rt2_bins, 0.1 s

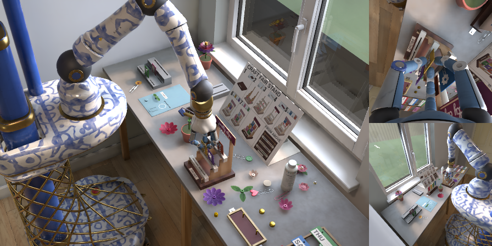R 411 -267 129, 7 -2 -100, 100 -4 7, 18, tips 0 -17 146, 15 9 147, -15 9 147. Base. Camera -213 -1244 1320, 35 64 -69, 88 -48 0

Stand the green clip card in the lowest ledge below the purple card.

0 128 128 132 128 128 128 220 128 127 128 128 128 128 127 129 129 128 128 128
